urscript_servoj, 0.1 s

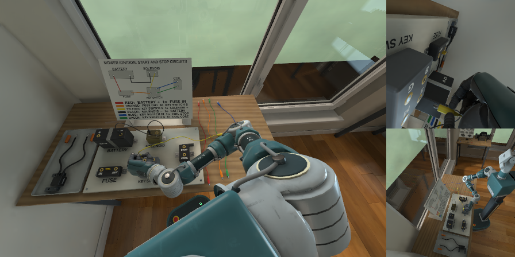R joints 38 32 -95 128 -36 -69 4, 404 67 116, 92 -14 -36, 16 99 1, 0, tips 18 36 106, 18 56 108, 7 44 67, -10 42 59, -21 41 53. Torso joints 757. Base. Head -29 57. Camera 114 -36 645, 47 -26 -84, -48 -88 0
servoj([0.6573, 0.5518, -1.6601, 2.2420, -0.6333, -1.2103, 0.0652])
rq_move(255)
set_thumb([0.018, 0.036, 0.106])
set_index([0.018, 0.056, 0.108])
set_middle([0.007, 0.044, 0.067])
set_ring([-0.010, 0.042, 0.059])
set_little([-0.021, 0.041, 0.053])
set_torso([0.757])
set_base([0.000, 0.000, 0.0000])
set_head([-0.4993, 1.0011])

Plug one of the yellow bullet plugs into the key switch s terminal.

servoj([0.6183, 0.5492, -1.6761, 2.1831, -0.7133, -1.1747, 0.1083])
set_thumb([0.018, 0.041, 0.104])
set_index([0.019, 0.051, 0.105])
set_middle([0.007, 0.044, 0.065])
set_ring([-0.010, 0.042, 0.057])
set_base([0.000, 0.000, -0.0001])
set_head([-0.4975, 1.0004])
